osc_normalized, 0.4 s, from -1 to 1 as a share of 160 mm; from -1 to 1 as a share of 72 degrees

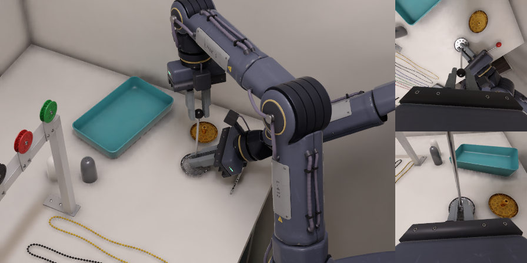R 442 319 24, 33 75 -57, 91 -41 0, 10. L 443 319 182, -26 -4 -96, 11 -99 1, 20. Camera -431 544 1137, 64 -17 -75, -20 -98 4

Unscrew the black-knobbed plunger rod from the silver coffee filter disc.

[0.000, 0.000, 0.000, 0.000, 0.000, 0.000, 1.00, -0.005, 0.000, 0.001, 0.003, -0.005, -0.021, 0.36]
